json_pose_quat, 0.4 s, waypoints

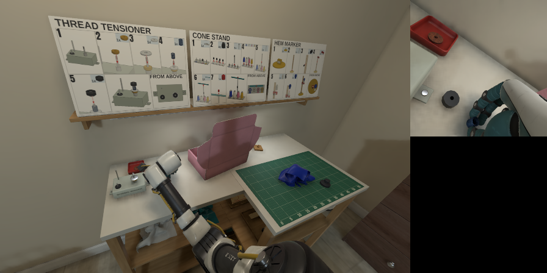R 563 -375 17, 0 0 -100, 83 -56 0, 10, tips 15 35 125, 24 61 125, 6 58 125, -10 40 66, -21 39 60. Base. Head -48 28. Camera 98 -72 599, 54 -66 -52, -74 -66 7
{"arm": {"position": [0.563, -0.375, 0.017], "rotation": [0.002, 0.883, 0.469, 0.000], "gripper": 0.010, "thumb": [0.015, 0.035, 0.125], "index": [0.024, 0.061, 0.125], "middle": [0.006, 0.058, 0.125], "ring": [-0.010, 0.040, 0.066], "little": [-0.021, 0.039, 0.060]}, "base": [0.000, 0.000, 0.000], "head": [-0.844, 0.487]}

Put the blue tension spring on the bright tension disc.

{"arm": {"gripper": 0.000, "thumb": [0.015, 0.042, 0.123], "index": [0.024, 0.058, 0.125], "middle": [0.006, 0.054, 0.125], "ring": [-0.010, 0.041, 0.066], "little": [-0.020, 0.039, 0.060]}, "head": [-0.842, 0.486]}
